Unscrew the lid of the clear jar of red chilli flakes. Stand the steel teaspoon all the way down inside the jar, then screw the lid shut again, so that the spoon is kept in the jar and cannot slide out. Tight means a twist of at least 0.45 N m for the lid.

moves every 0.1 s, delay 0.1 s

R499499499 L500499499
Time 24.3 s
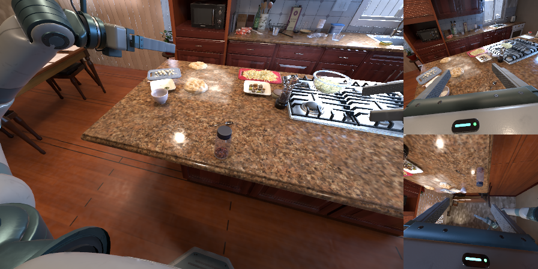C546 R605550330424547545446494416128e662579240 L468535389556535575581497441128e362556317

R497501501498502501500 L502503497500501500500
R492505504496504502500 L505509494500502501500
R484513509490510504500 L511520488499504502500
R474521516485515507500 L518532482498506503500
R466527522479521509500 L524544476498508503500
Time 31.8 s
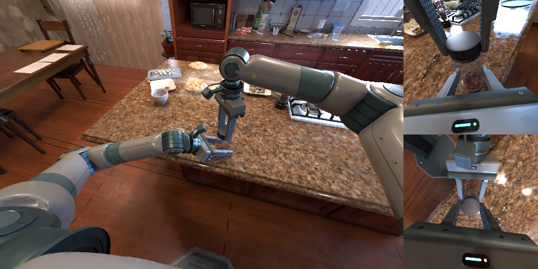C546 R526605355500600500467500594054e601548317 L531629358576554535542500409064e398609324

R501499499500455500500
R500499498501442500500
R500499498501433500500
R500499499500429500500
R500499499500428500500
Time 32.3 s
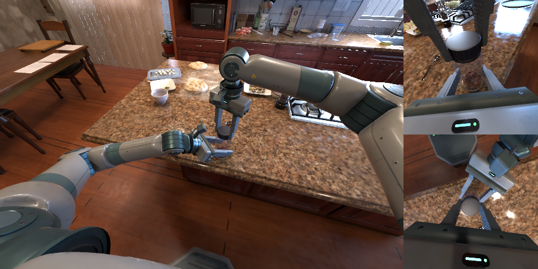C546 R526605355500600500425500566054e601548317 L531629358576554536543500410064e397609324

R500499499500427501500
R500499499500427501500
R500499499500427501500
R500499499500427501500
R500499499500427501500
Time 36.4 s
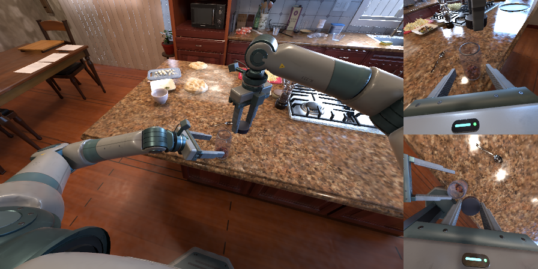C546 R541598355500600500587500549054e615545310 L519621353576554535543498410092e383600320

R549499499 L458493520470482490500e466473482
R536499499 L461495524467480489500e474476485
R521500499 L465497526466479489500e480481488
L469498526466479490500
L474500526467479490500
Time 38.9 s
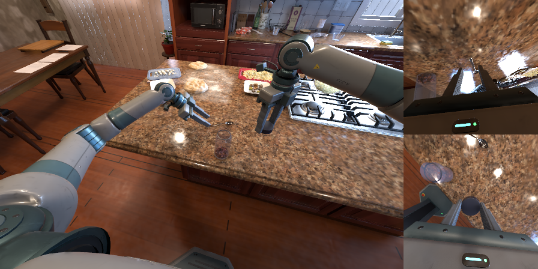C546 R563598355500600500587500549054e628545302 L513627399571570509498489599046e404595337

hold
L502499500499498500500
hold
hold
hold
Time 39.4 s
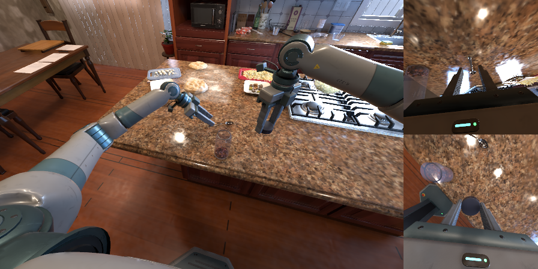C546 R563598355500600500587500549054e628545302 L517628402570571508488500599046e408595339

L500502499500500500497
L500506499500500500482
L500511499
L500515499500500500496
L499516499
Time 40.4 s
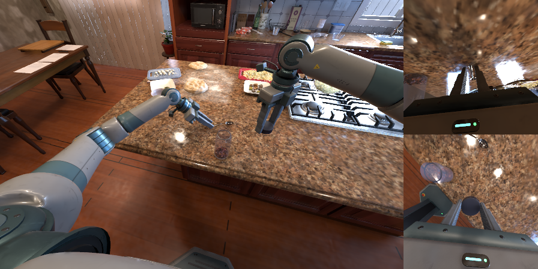C546 R563598355500600500587500549054e628545302 L517636402570571508488500599024e409599337

hold
L500500499500500500476
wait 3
L500499499
L500495499
L500489499
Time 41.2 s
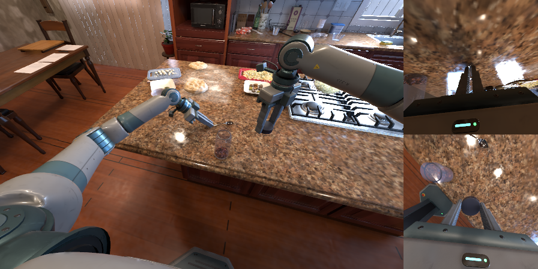C546 R563598355500600500587500549054e628546302 L517636402570570508488500599008e409599338

L500481499
L500479498e500489506
L501480498
L501486498
hold
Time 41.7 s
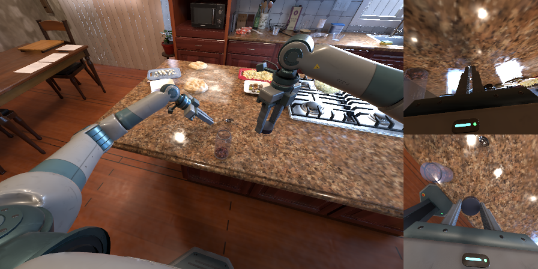C546 R563598355500600500587500549054e628545302 L517630402570571508488500599008e408596339

L500496499
hold
hold
hold
L501492497504502501500
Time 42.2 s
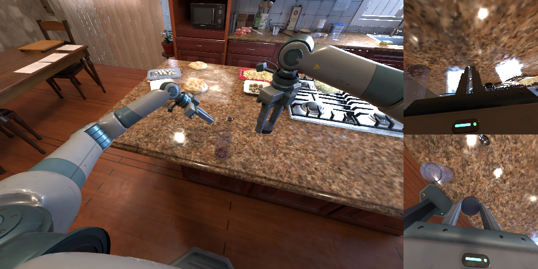C546 R563598355500600500587500549054e628545302 L517629402570571508488500599008e408595339

L501483494508506502500
L502469490516512503500
L503457486522518505500
L504448482527523506500
L505444480530525507500
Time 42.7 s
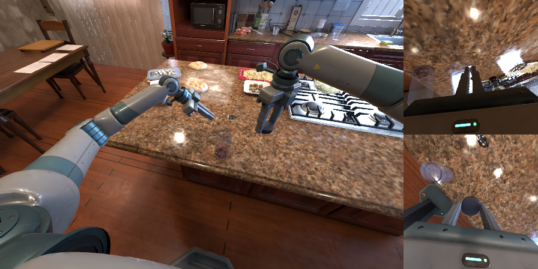C546 R563598355500600500587500549054e628545301 L518619399569572512502482598008e406592340

L505445479531526508500
L505446478532527509500
L505450477532527509500
L506452476531527510500
L505456476531527511500
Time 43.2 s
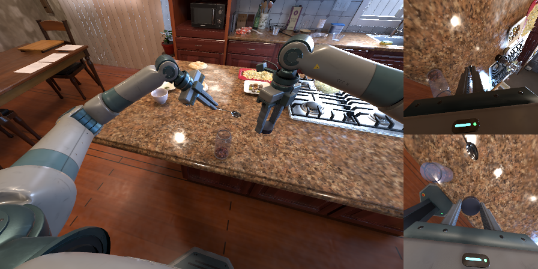C546 R563598355500600500587500549054e628546302 L519597391566573519540445573008e404581344

L506458476530527511500
L505461475530527512500
L506464475530527512500
L506467474530528513500
L506470474529528514500
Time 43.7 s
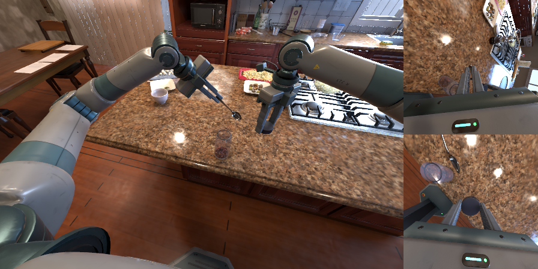C546 R563598355500600500587500549054e628546302 L521581381563573527569432524008e404569347

L506473473529528514500
L506476472529527515500
L506479472528527515500
L506482471528527516500
L506485471528527517500
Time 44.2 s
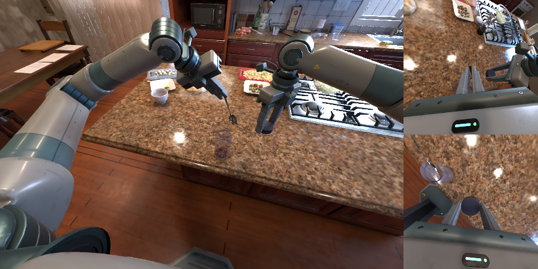C546 R563598355500600500587500549054e628546302 L524571371559573533580450468008e407559350

L506488471527527518500
L506491471526526518500
L506493473524525517500
L505496477519520513500
L504497483514515510500
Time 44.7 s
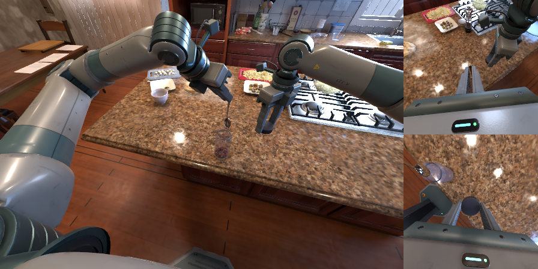C546 R563598355500600500587500549054e628546302 L526568361555573540571485431008e413549352

L502498489
hold
hold
hold
L500503499
L500509499
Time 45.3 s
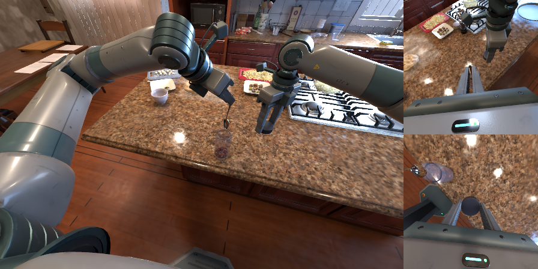C546 R563598355500600500587500549054e628546302 L527567356554573542561500421008e415546353

L500519499
L500527499
L500534499
L500538499
L500542499
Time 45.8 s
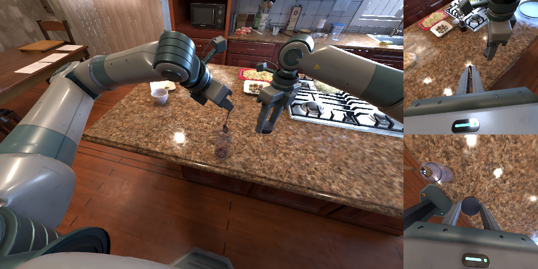C546 R563598355500600500587500549054e628546302 L527573357554573542561499421008e414551353

L500544498
L499544498
L500541498501501500500
L500535498
L500526499
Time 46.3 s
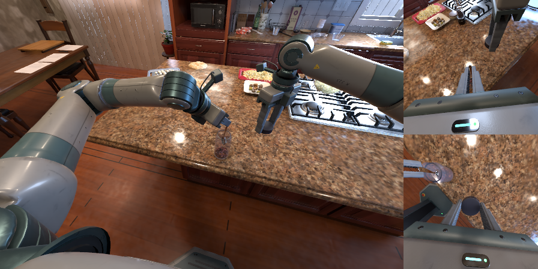C546 R563598355500600500587500549054e628546302 L527593357554573541561500421008e412564351

L500517499500500500500
L500510499500500500514
L500505499500500500506
hold
hold
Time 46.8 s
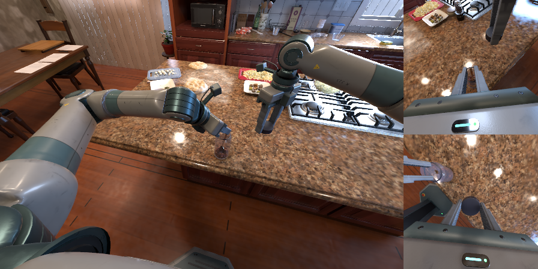C546 R563598355500600500587500549054e628546302 L527600357554573542561500421019e411569350

L500499499
L498495497
L496491495
L491486493500501500500
L486484491500503499500
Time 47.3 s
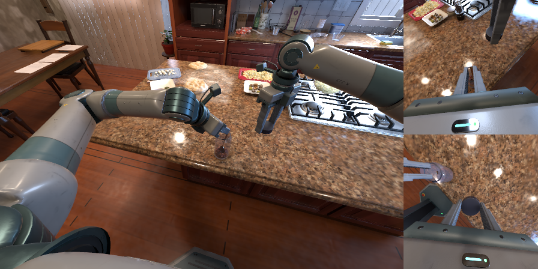C546 R563598355500600500587500549054e628546302 L526600356554573542561500421014e410569349

R500499499 L479487491501507497500
L475494491502512495500
L473505493503516493500
L474514494503518491540
L478523496504520490540
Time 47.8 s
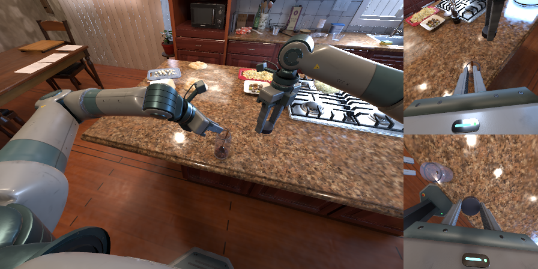C546 R563598355500600500587500549054e628546302 L518597353562570536552499414014e395567343

L483531498505520490540
L489536499505519490540
L494538499505517490540
L498533500504513492519
L500525500503509494500
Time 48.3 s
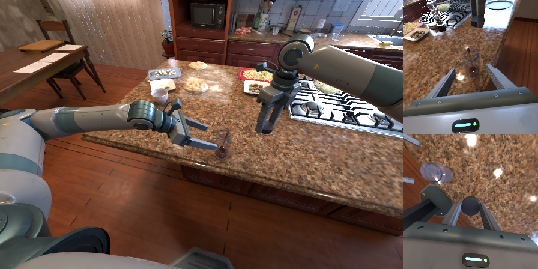C546 R563598355500600500587500549054e628546302 L512609353578559521527499404096e376572328

L501515499
L501506499501502498500
hold
L500500499
hold
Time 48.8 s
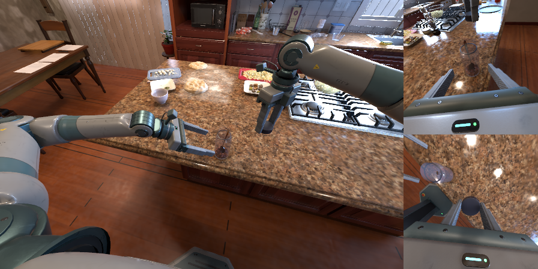C546 R563598355500600500587500549054e628546302 L512616353583554516519500402105e373574325

hold
hold
hold
hold
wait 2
R494499499 L505502499
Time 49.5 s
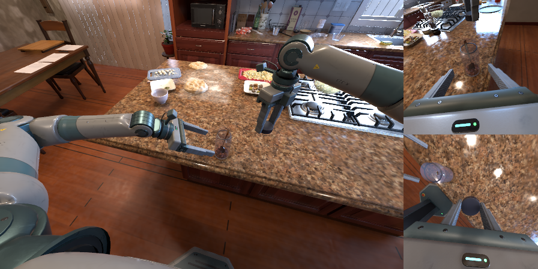C546 R563598355500600500587500549054e628546302 L512616353583554516519500402105e373574324

R485499499 L511505500500500500491
R469499499 L521512502
R456499499 L529517504500500500491e528516519
R443499499 L535522505e534512525
R437499499 L537523505500500501491e536507527
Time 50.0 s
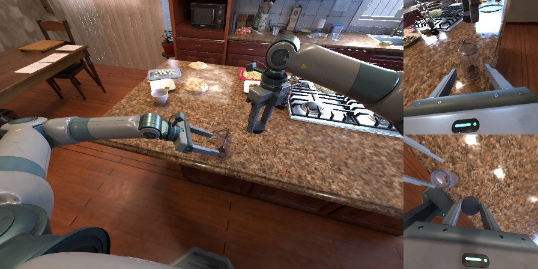C546 R555598355500600500587500549054e622545306 L517619354583554516519500402088e378578328

R436499499 L534521504e534503525
R441499499 L529517503e530501521
R453499499 L521512502e521500515
R466499498 L514508501e515498511
R480499498 Le509497507
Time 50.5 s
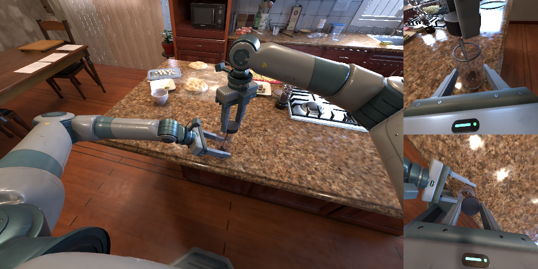C546 R530598356500600500587500549054e604544316 L530628356583554515518500402079e391580336

L504501499
hold
L501499499500500500471
hold
hold
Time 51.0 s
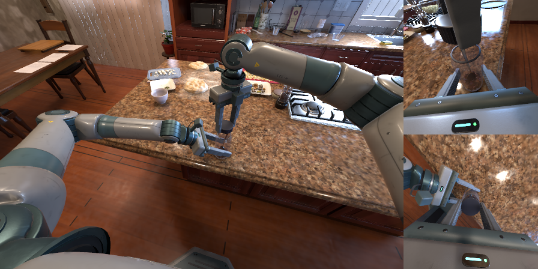C546 R526598356500600500587500549054e600544317 L532629357583554515518500402064e392579338

hold
hold
hold
R501501499
R501503499
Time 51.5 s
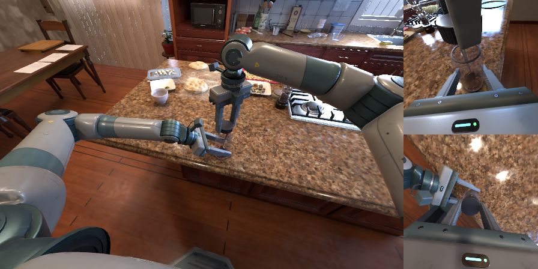C546 R526598356500600500587500549054e600544317 L532629357583554515518500402065e392579338

R501507499
R501510499
R500512499
R500513498
R501511498
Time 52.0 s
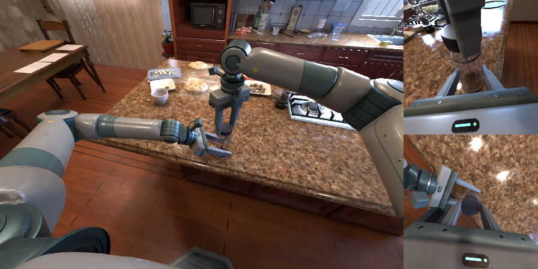C546 R526601356500600500587500549054e601546317 L532629357583554515518500402065e392579338

R501509498500501500500
R501505499500509500500
R501502499500519500500
R501500499500536499500
R501500498500550499500
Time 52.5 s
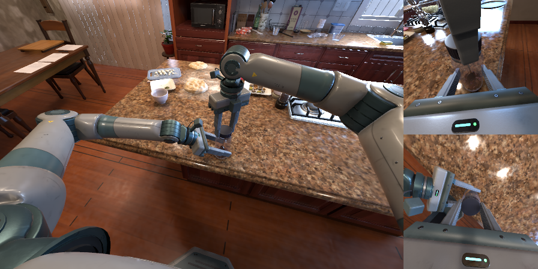C546 R526604356500600500593500538054e601548317 L532629357583554515518500402065e392579338

R501500498501561499500
R501500498501567500500
R501501498500571500500
R501501498500572500500
R500501498500573500500
